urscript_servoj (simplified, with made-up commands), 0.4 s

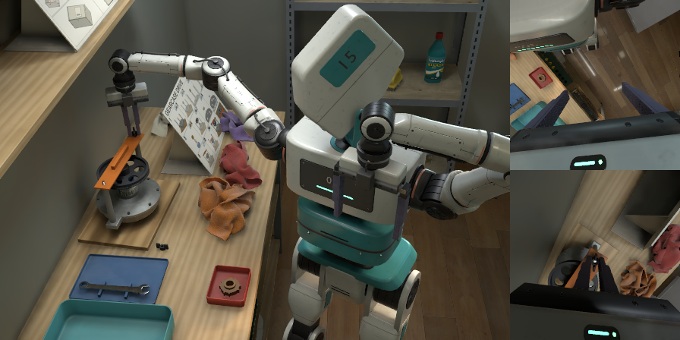R joints 60 121 -69 55 105 -94 -109, 50 -791 249, 0 0 -100, -73 68 0, 17. L joints 155 37 -103 108 -33 101 -109, 271 139 447, 0 0 -100, 0 100 0, 128. Torso joints 396. Base. Camera 1190 489 1330, -65 -46 -61, -55 84 -4
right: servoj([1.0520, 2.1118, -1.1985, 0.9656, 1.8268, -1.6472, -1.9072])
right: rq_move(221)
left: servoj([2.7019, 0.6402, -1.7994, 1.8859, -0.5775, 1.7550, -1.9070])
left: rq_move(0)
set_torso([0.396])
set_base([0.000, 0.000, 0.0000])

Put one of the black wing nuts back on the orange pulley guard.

right: servoj([1.0480, 2.1091, -1.1991, 0.9610, 1.8316, -1.6459, -1.8082])
right: rq_move(162)
set_base([0.000, 0.000, 0.0005])
